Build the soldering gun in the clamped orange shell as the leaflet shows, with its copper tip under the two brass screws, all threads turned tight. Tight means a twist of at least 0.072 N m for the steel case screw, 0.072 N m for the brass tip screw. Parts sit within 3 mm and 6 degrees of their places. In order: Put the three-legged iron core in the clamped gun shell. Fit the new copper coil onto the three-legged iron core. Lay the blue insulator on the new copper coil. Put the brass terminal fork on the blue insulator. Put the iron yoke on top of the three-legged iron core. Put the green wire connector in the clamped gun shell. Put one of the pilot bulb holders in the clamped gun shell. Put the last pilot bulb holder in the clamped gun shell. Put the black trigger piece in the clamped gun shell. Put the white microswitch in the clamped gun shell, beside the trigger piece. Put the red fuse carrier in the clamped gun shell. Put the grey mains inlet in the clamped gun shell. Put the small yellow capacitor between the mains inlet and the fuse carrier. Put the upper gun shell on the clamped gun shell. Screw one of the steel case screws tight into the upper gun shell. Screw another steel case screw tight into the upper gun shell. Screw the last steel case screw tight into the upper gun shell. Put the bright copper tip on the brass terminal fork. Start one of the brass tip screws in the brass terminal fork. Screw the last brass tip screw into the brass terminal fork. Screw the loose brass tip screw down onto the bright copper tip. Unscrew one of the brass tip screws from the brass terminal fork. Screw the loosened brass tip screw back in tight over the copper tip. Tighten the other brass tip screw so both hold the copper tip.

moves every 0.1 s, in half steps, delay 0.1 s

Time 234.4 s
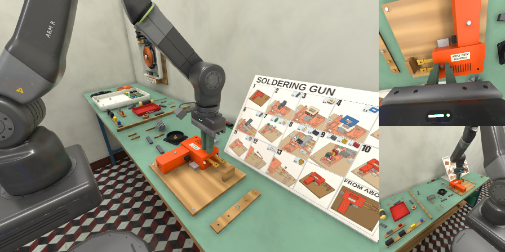C528 R512588366499600500437500577014e459453363

R497500500501390498500
R498500499500390500500
R498498499500388500500
R498498499500388500500
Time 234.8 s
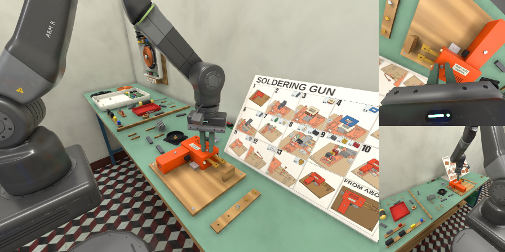C528 R512588366500600500400500507014e459453363

R497498500500388500500
R497498500500388500500
R497498500500388500500
R498498499500388500500
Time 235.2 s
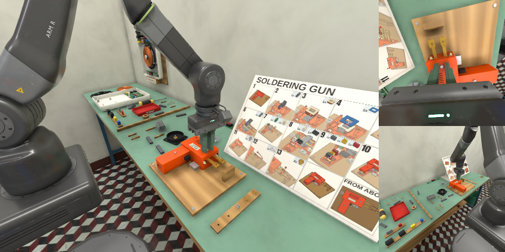C528 R512588366500600500427500432014e459453364

R498500499500388500500
R498500499500388500500
R497498500500388500500
R497498500500388500500
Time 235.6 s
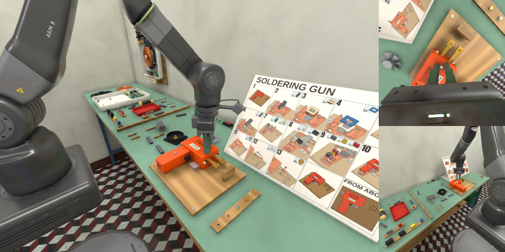C528 R512588366500600500501500400014e459453364

R497498500500388500500
R498498499500388500500
R498498499500388500500
R498498499500396500486
